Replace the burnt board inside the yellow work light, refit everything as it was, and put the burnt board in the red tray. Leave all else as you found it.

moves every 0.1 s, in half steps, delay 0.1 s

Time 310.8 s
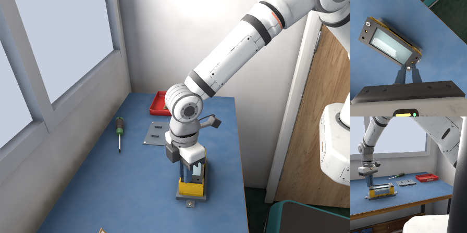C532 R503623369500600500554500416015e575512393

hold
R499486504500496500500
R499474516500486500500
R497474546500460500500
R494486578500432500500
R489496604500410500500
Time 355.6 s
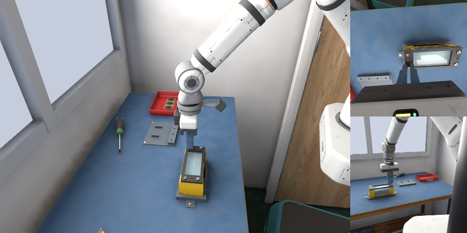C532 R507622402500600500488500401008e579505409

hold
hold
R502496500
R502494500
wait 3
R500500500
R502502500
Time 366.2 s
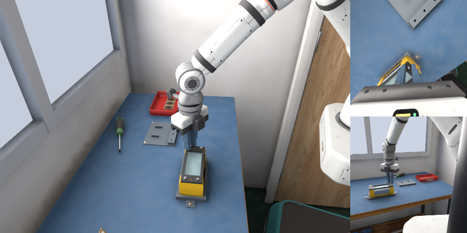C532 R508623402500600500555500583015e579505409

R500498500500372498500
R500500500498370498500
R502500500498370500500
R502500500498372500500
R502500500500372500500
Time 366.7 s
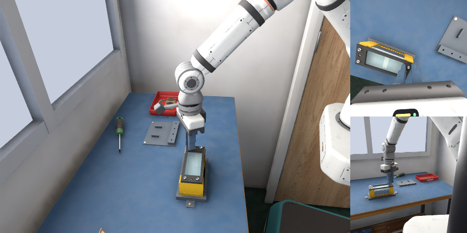C532 R508623402500600500449500586015e579505409

R500500500500370500500
R500500500500370500500
R500498500500370500500
R500498500500372500500
R500500500498372500500
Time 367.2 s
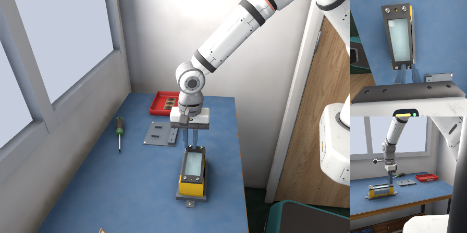C532 R508623402500600500400500491015e579505409

R500500500498372498500
R500500500500370500500
R500500498500370500500
R502500498500378500500
R500500500500422500500
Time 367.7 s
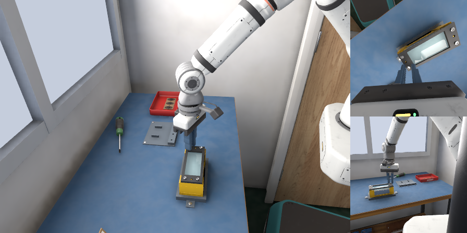C532 R508623402500600500465500407015e579505409

R500498502500468500500
hold
hold
R500500500
R500500498500526500485
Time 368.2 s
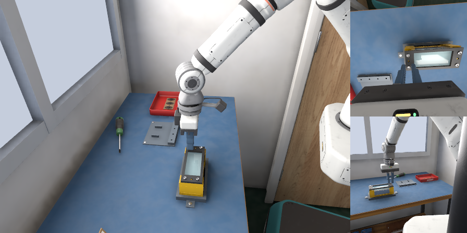C532 R508623402500600500488500401015e579505409

R500500500500574500500
R500500500500612500500
R500500500500628500500
R500500500500630500500
R500500500502630500500
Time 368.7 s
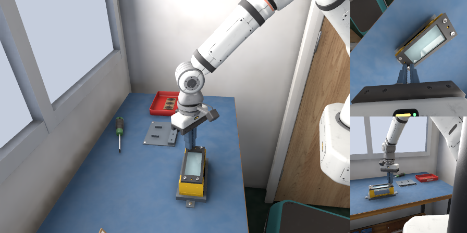C532 R508623402500600500416500446007e578505409

R500500500502628500500
R500500500502628500500
R500500500500628500500
R500500500502630500500
R502500500502630500500
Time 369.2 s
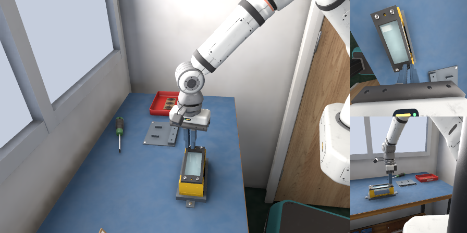C532 R508623402500600500415500552007e578505409

R502500500502630500500
R502500500500628502500
R500500500500628502500
R500500500500630500500
R500500500500630500500
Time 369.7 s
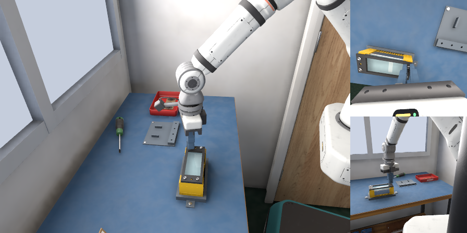C532 R508623402500600500511500599007e579505409

R500500500502628500500
R500500500502628500500
R500500498500630500500
R500500498500630500500
R500500498502630500500
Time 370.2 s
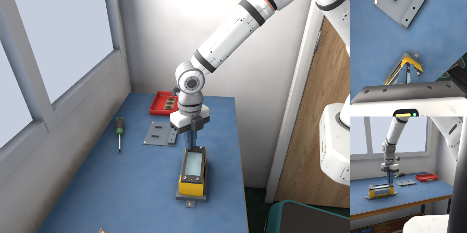C532 R508623402500600500594500534007e579505409

R500500500502628500500
R500500500500628502500
R500500500500628502500
R500500500502630500500
R500500500502630500500
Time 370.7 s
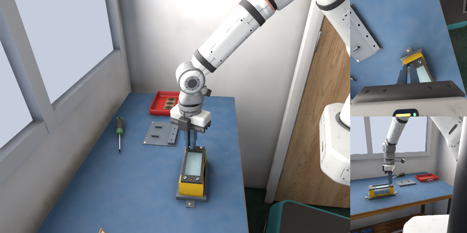C532 R508623402500600500571500430007e579505409

R500500500500576500510
R500500500500480500508
R500500500500404500500
R500500498500374500500
R500500500498370500500
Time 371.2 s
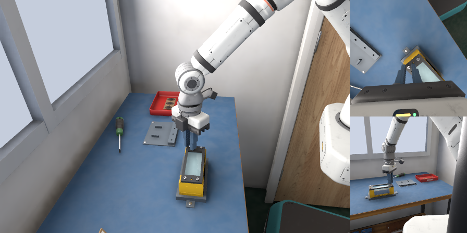C532 R508623402500600500576500435015e578505409

R500500500498370500500
R500500500498372500500
R500498500500372500500
R500498500500370500500
R500498500500370500500
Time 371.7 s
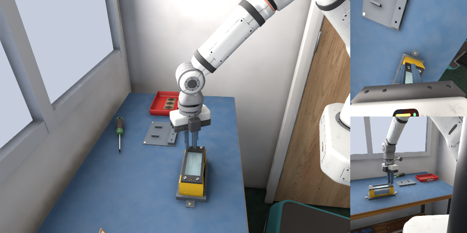C532 R508623402500600500586500551015e579505409

R500500500498372498500
R500500500500372498500
R500500500500370500500
R502500500498370500500
R500500500498372500500
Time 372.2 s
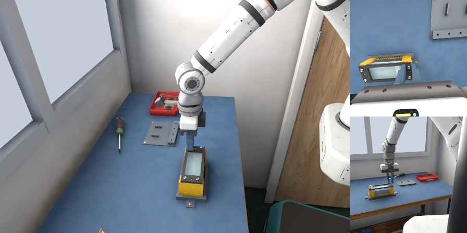C532 R508623402500600500491500600015e579505409

R500500500500372500500
R500500500500370500500
R500498500500370500500
R500498500500372500500
R500500500500372500500
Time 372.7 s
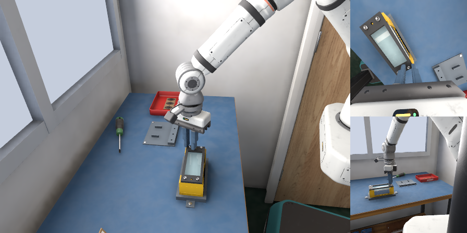C532 R508623402500600500411500546015e579505409

R500500500500370498500
R500500500500370498500
R500500500498398500500
R502500500498446500500
R500498500500484500500
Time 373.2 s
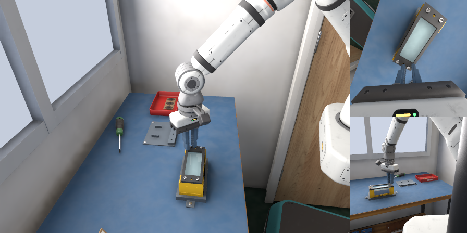C532 R508623402500600500414500450015e578505409

R500500500
hold
hold
hold
R500498500500550500485
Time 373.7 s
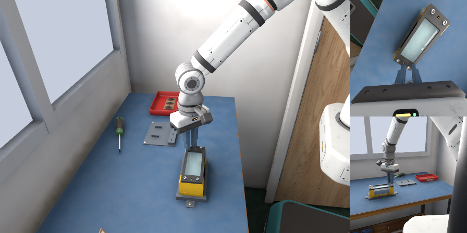C532 R508623402500600500415500448015e578505409

R500498500500600500500
R500498500500626500500
R500500500502628500500
R500500500502630500500
R500500500502630500500
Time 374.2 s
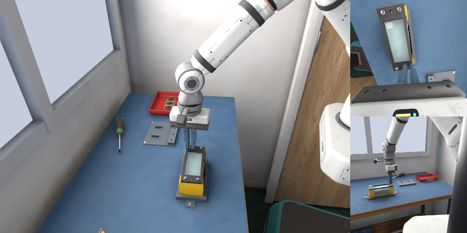C532 R508623402500600500410500543007e578505409

R500500500500630502500
R500500500502628502500
R500500500500628500500
R500500500500628500500
R500500500500630500500
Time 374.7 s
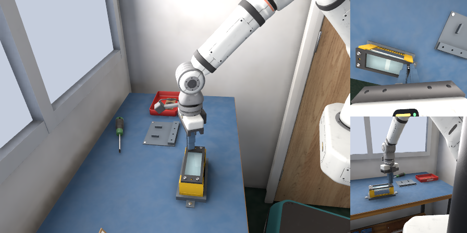C532 R508623402500600500499500600007e578505409

R500500500502630500500
R500500500502630500500
R500500500502628500500
R500500500502628500500
R500500500502630500500
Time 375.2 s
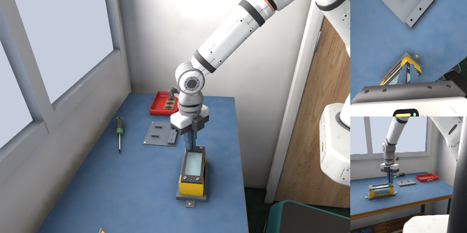C532 R508623402500600500590500544007e578505409

R500500500502630502500
R500500500500628502500
R500500500500628502500
R500500500500630500500
R500500500500630500500
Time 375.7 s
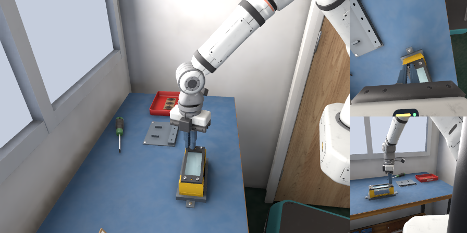C532 R508623402500600500579500438007e579505409

R500500500500612500510
R500500500500530500508
R500500500500438500500
R500500500500384500500
R500500500500370500500
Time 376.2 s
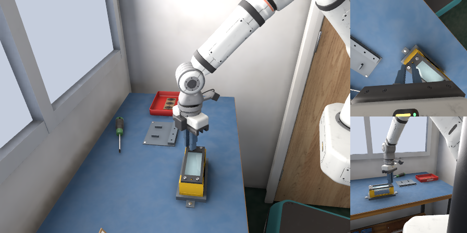C532 R508623402500600500576500435015e578505409

R500498500500370500500
R500498500500370498500
R502500500500372498500
R500500500498372500500
R500500500498370500500
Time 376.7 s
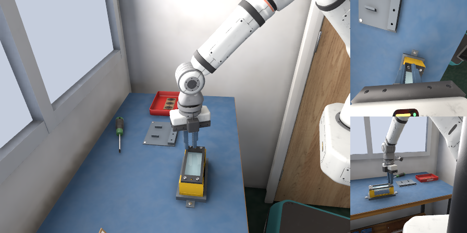C532 R508623402500600500591500541015e578505409

R500498500498370500500
R500500500500370498500
R500500500500372500500
R500500500500372500500
R502500500500372500500
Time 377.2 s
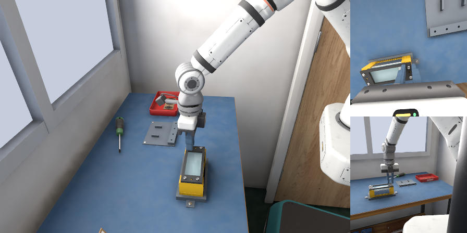C532 R508623402500600500503500600015e578505409

R500498500500370498500
R500500500498370498500
R500500500498370500500
R502500500498372500500
R502498500500372500500
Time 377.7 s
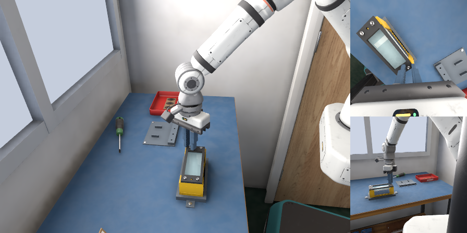C532 R508623402500600500411500546015e578505409

R500500500500372500500
R500500500500370500500
R500500500500370500500
R500498500500370500500
R500500500498372500500
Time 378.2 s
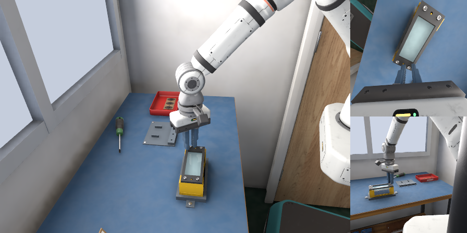C532 R508623402500600500420500439015e578505409

R500500500498372500500
R500500500500380500500
R500498500500420500500
R500498500500466500500
R500500500
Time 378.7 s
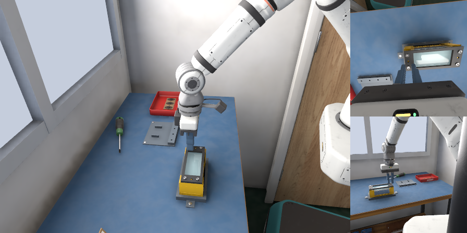C532 R508623402500600500488500401015e578505409

hold
hold
R500500500500500500485
hold
hold
hold
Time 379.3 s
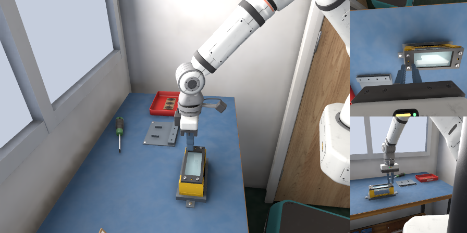C532 R508623402500600500488500401009e578505409

hold
hold
R500498500500528500500
R500498500500576500500
R500498500500612500500
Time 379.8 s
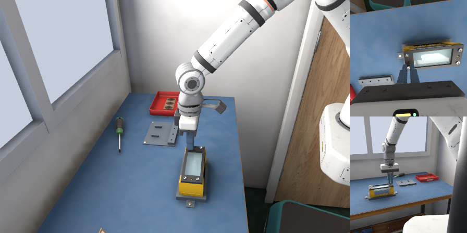C532 R508623402500600500467500406008e578505409

R500498500500626500500
R500500500502628500500
R500500500502630500500
R500500500502630500500
R500500500500628500500
